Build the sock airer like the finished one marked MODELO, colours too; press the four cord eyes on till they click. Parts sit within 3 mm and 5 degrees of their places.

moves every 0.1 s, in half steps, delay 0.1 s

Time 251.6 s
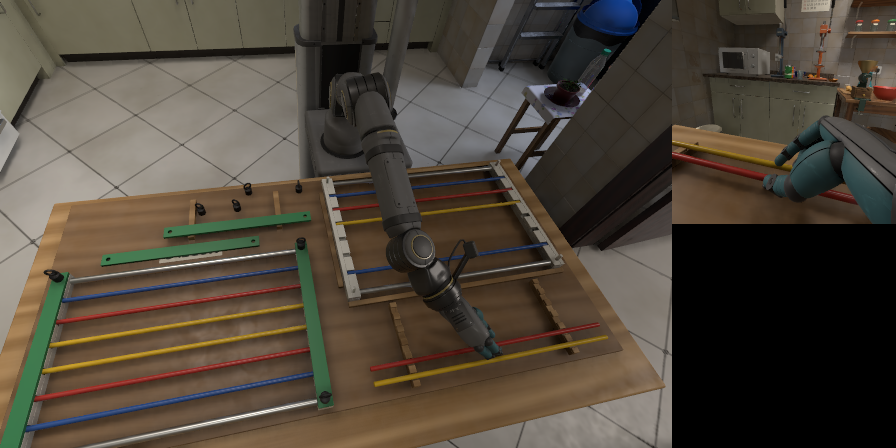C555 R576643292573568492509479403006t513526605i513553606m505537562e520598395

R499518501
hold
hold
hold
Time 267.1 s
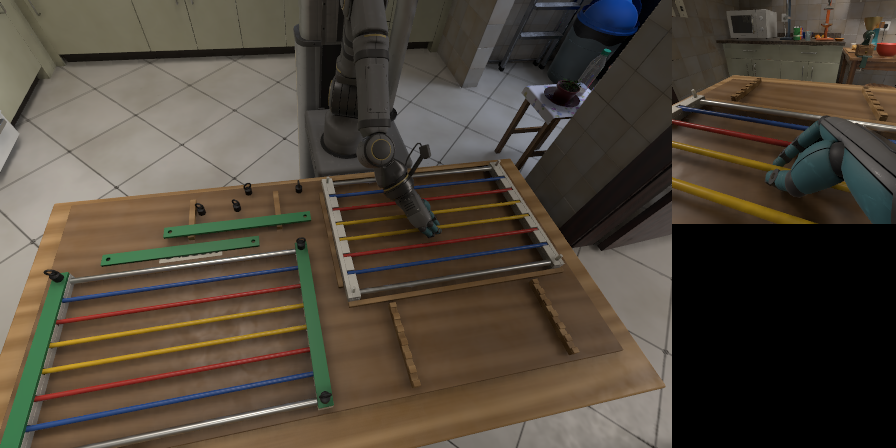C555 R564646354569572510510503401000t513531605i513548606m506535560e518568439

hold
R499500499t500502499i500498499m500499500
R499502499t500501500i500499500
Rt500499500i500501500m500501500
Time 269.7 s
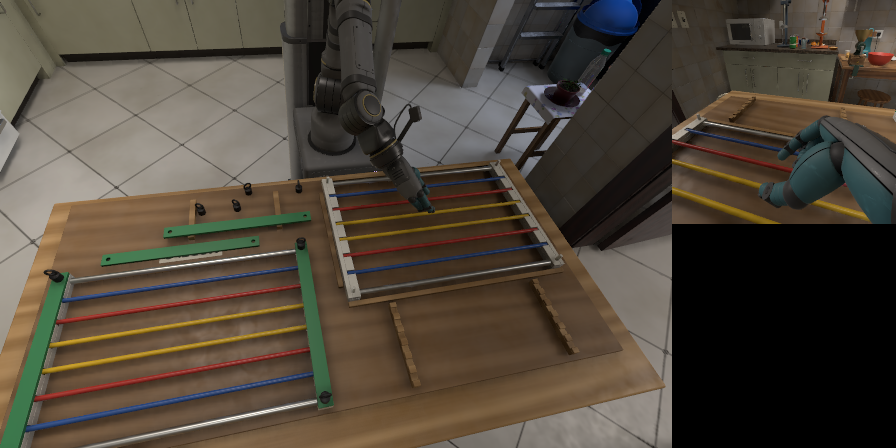C555 R551627358568572510510504401019t513517605i513562606m506536562e509568452

B474444500
B472441500
B471439500
B471439500
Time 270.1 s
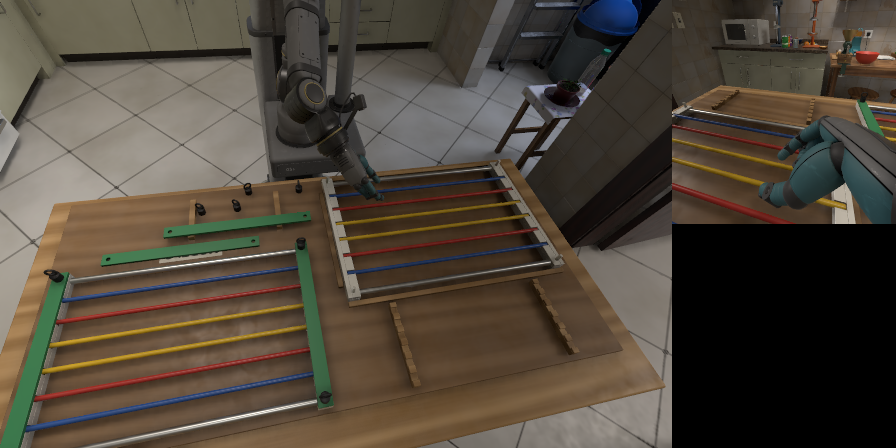C555 R525627364569572510510503401019t513517605i513562606m506536562e485568458

B472441500
B474445500
B476450500
B480457500
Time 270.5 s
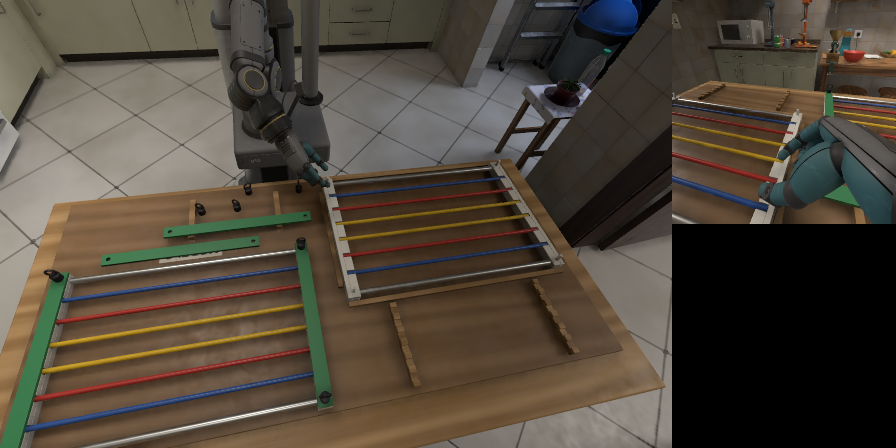C555 R499627371569572509510503401019t513517605i513562606m506536562e458568465

B484466500
B488476500
B493486500
hold
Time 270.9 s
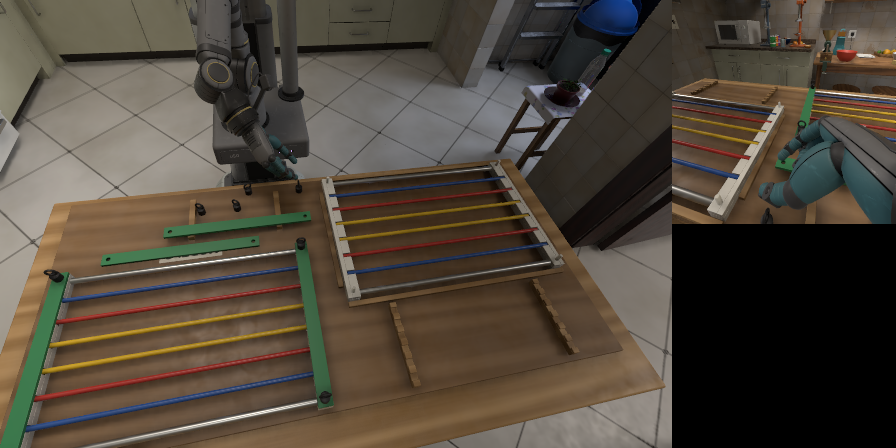C555 R484626375569572509510503401019t513517605i513562606m506536562e441568469

hold
hold
hold
hold
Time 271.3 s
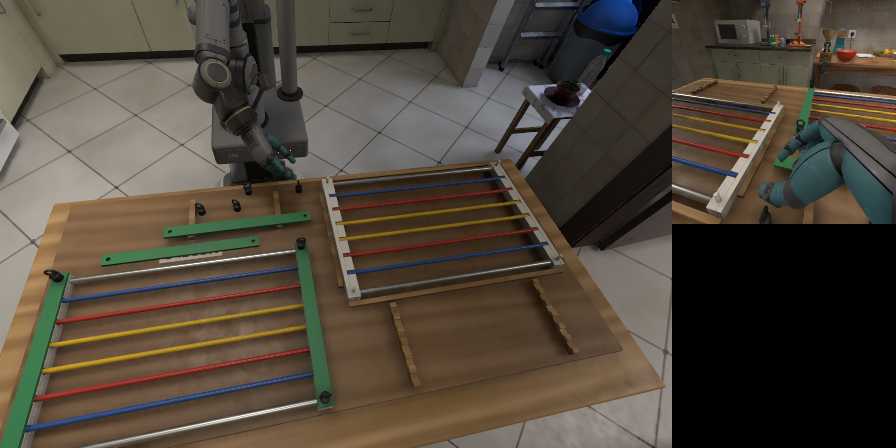C555 R484627375569572510510503401019t513517605i513562606m506536562e440568470

R484502485
R467504471
R442508451499498499500
R426510438496496496500
R413514426494492494500
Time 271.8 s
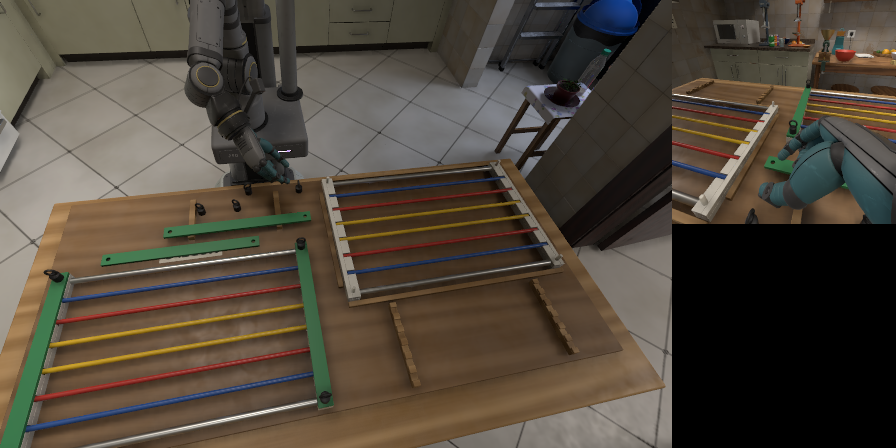C555 R480627371569572510511503401019t513517605i513562606m506536562e439568466

R407518420494492494500
R409528422494492494500
R416538429496492493500
R441550452496494493500
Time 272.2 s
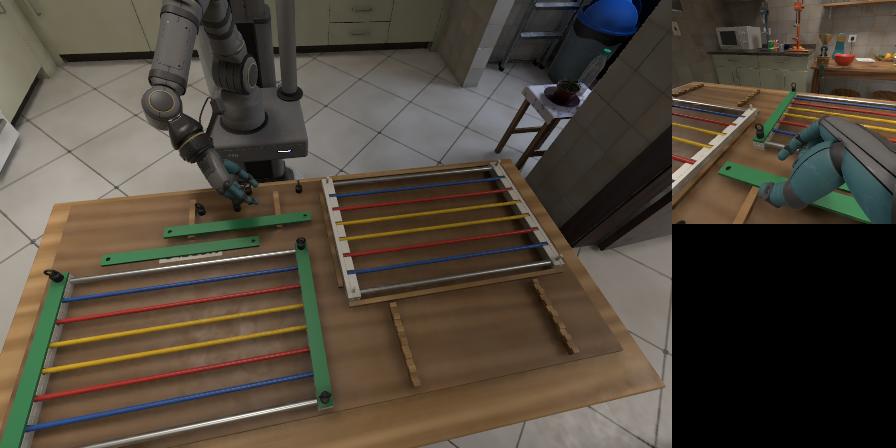C555 R464630358570570511515500401019t513517605i513562606m506536562e434571451

R467556474496496496500
R488542492497498497500
R497522497
hold
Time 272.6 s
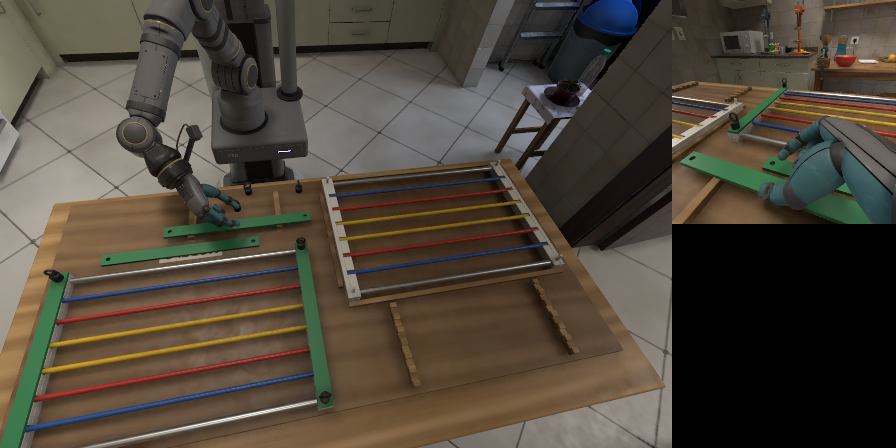C555 R457639352572568512519497402019t513517605i513562606m506536562e429575441

hold
hold
R501516499503500500500
R501530499504500501500
R501538499504500501500
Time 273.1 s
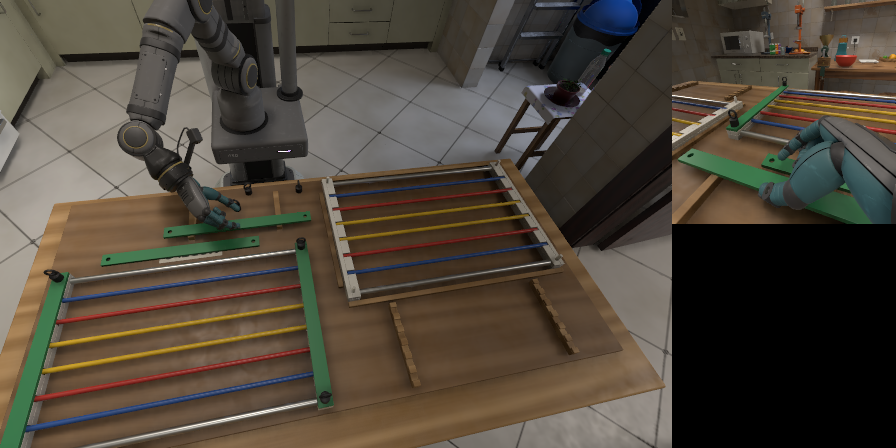C555 R457640352572568512519497402019t513517605i513562606m506536562e429576440

R501532499
hold
R500508500
hold
